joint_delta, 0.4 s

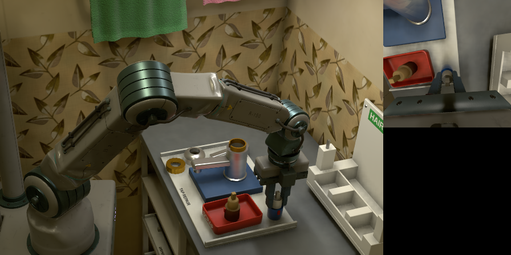R joints 38 34 54 103 -31 60 -76, 550 14 895, 0 1 -100, 97 23 0, 24. Torso joints 410. Camera 268 -1086 1853, 6 82 -56, 100 -5 3

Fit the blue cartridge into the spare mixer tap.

R502493504497506508497476
